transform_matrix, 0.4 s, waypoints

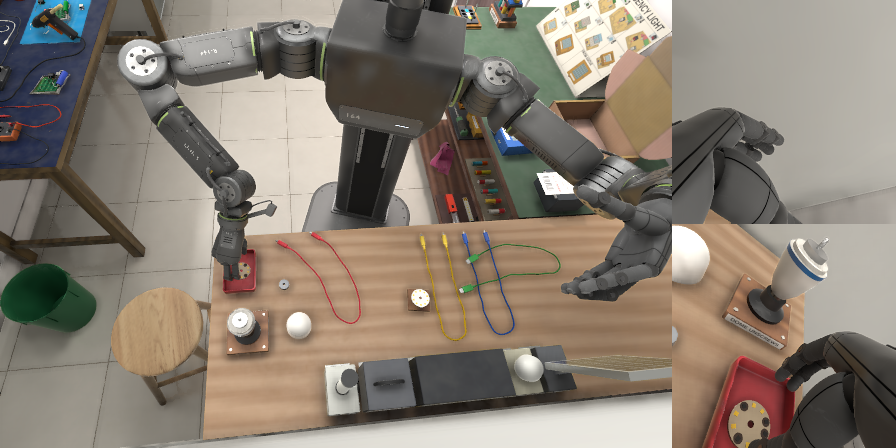R 471 -253 56, 0 0 -100, 100 1 0, 51, tips 13 8 105, 20 71 106, 5 72 105, -8 35 51, -18 33 45. L 540 236 563, 15 -98 10, -94 -11 33, 81, tips 13 10 103, 18 -89 104, 3 -89 105, -11 -90 102, -24 -88 86. Base. Camera 767 1 898, -48 -6 -88, -22 97 6
right matrix: -0.010 1.000 0.003 0.471 1.000 0.010 -0.003 -0.253 -0.003 0.003 -1.000 0.056; gripper: 0.051; thumb: 0.013 0.008 0.105; index: 0.020 0.071 0.106; middle: 0.005 0.072 0.105; ring: -0.008 0.035 0.051; little: -0.018 0.033 0.045
left matrix: 0.317 -0.937 0.148 0.540 0.144 -0.107 -0.984 0.236 0.937 0.333 0.101 0.563; gripper: 0.081; thumb: 0.013 0.010 0.103; index: 0.018 -0.089 0.104; middle: 0.003 -0.089 0.105; ring: -0.011 -0.090 0.102; little: -0.024 -0.088 0.086
base: 0.000 0.000 0.000

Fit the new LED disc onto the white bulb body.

right matrix: -0.370 0.929 0.002 0.461 0.929 0.370 0.000 -0.089 -0.001 0.002 -1.000 0.071; gripper: 0.055; thumb: 0.013 0.006 0.105; index: 0.020 0.073 0.106; middle: 0.005 0.073 0.105; ring: -0.008 0.034 0.054; little: -0.017 0.032 0.050
left matrix: 0.317 -0.937 0.148 0.540 0.144 -0.107 -0.984 0.237 0.938 0.333 0.101 0.563
